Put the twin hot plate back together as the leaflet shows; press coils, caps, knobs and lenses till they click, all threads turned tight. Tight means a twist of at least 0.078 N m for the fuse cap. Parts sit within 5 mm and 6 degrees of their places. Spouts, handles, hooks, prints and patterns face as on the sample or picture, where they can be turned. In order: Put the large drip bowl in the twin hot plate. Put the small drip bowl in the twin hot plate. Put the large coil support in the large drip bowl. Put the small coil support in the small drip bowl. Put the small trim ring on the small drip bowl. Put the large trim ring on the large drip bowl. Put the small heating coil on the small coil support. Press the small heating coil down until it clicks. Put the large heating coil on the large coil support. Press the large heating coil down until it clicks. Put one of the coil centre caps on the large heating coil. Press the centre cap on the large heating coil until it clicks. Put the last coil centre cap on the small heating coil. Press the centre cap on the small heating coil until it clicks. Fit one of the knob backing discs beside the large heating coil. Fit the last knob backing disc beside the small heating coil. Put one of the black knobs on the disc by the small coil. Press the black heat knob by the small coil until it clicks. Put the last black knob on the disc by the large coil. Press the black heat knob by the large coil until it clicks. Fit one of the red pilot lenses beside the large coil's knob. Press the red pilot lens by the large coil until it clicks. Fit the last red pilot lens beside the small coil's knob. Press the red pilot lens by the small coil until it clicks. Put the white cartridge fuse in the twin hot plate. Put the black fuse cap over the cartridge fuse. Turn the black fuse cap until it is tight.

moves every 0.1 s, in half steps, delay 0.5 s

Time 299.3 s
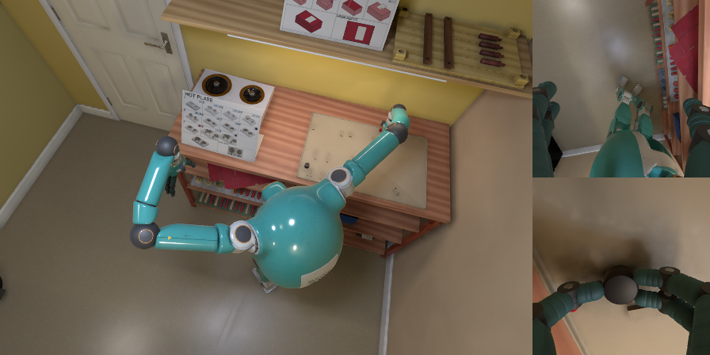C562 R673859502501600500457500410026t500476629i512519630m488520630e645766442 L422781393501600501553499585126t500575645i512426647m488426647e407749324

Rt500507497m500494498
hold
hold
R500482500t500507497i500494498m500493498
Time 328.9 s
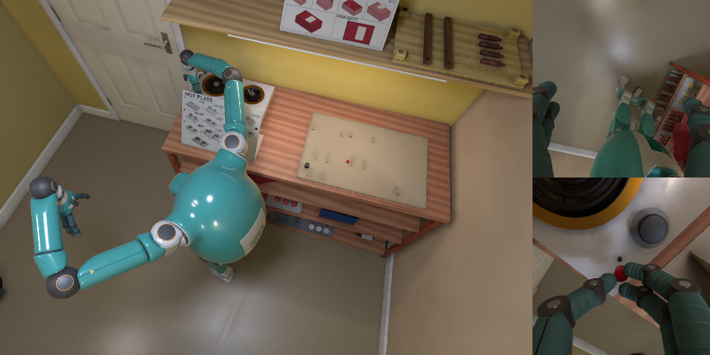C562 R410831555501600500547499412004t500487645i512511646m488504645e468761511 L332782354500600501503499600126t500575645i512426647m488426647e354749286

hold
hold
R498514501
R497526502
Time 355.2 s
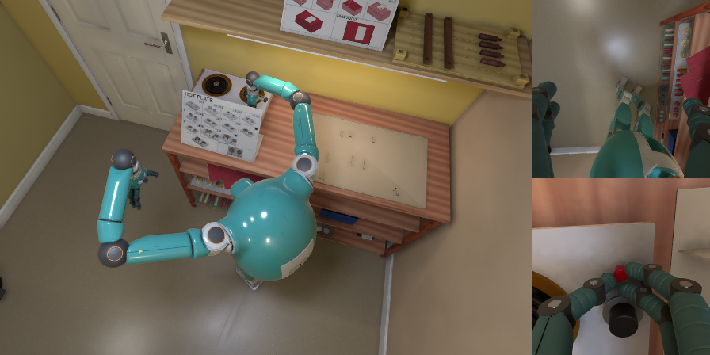C562 R489842530499600494470494405005t500486646i512512647m488503645e545769486 L388782380500600501537499593126t500575645i512426647m488426647e386749309

R502500501m500507501
R502496501
R502494501m500502500
R502494501
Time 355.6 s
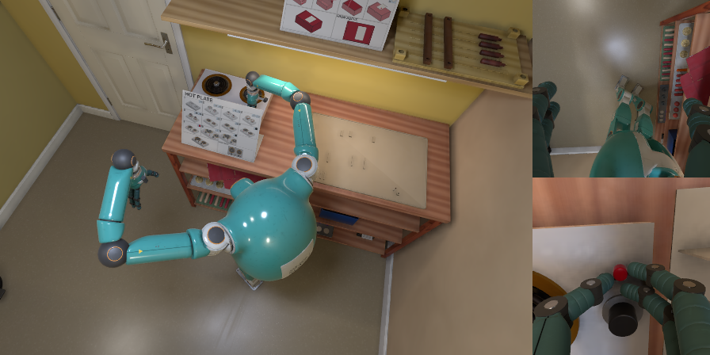C562 R489842530499600494470494405011t500483645i512515646m488507645e545769486 L388782380500600501537499593126t500575645i512426647m488426647e386749309

R502498501498500499500
hold
hold
hold
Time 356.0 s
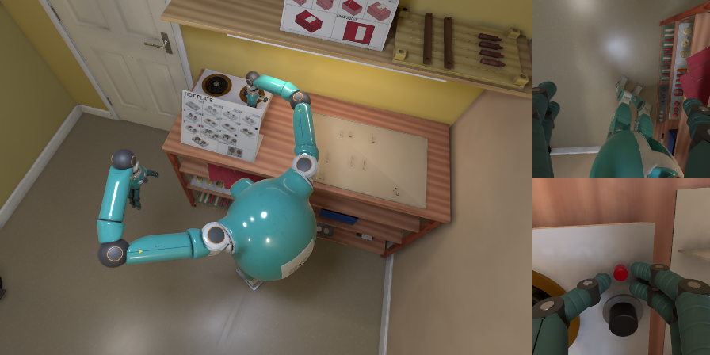C562 R489842530499600494470494405019t500481646i512518646m488516646e545769486 L388782380500600501537499593126t500575645i512426647m488426647e386749309

R499498494
R499496492
R500496490
R500496490
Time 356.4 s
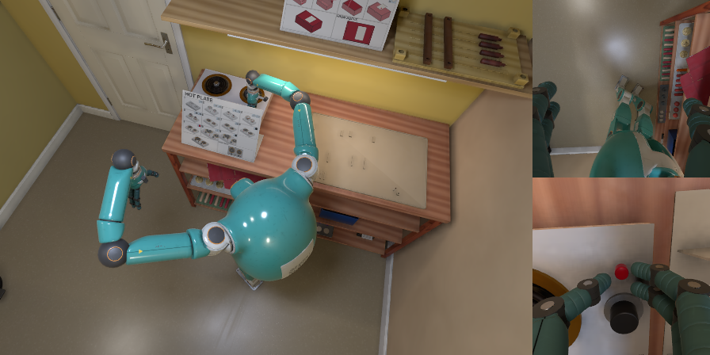C562 R489841531500600494470494405020t500481645i512518646m488517646e545769486 L388782380500600501537499593126t500575645i512426647m488426647e386749309

R500496490
R499496489
R499496489
R499494489
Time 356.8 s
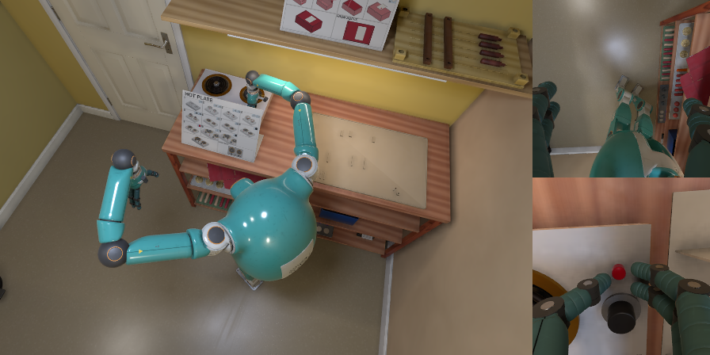C562 R489841530500600494470494405020t500481645i512518646m488517646e546768486 L388782380500600501537499593126t500575645i512426647m488426647e386749309

R499494489t500501500
R499498492
R500506497
R500512500
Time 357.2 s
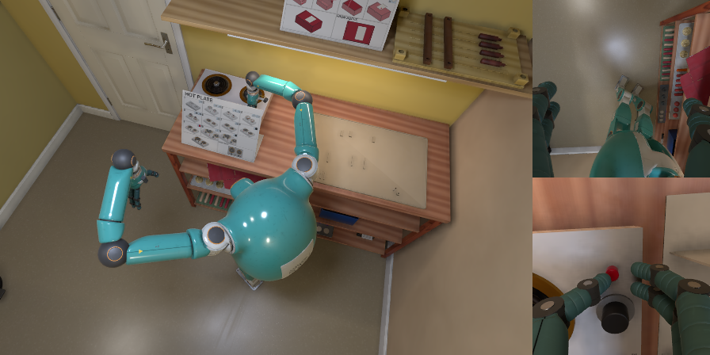C562 R489840527500600494470494405020t500481646i512518646m488517646e547767485 L388782380500600501537499593126t500575645i512426647m488426647e386749309

R500512500
R500516500t500499500
R498522499
R500526497t500497501
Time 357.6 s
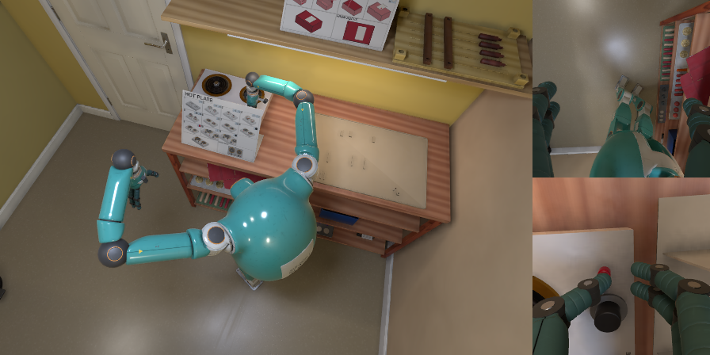C562 R489839525500600494470494405019t500481646i512518646m488517646e549766485 L388782380500600501537499593126t500575645i512426647m488426647e386749309

R500528497t500497502
R500530497t500496503
R498536496
R499540494t500494504
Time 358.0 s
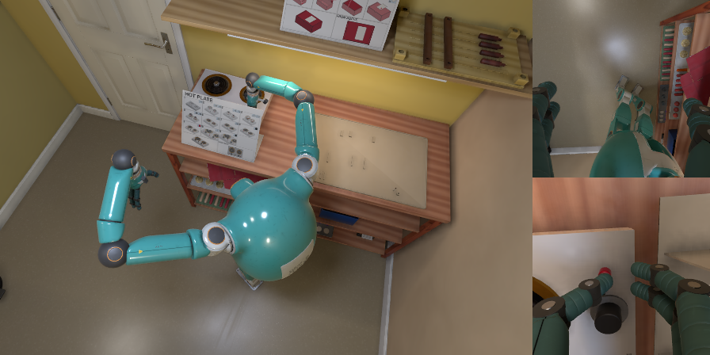C562 R489839525499600495470495405017t500483644i512518646m488517646e549766485 L388782380500600501537499593126t500575645i512426647m488426647e386749309

R499544494
R499502504498500499500t500492505 L498500506
R497502503t500491506 L498500506
Rt500491505
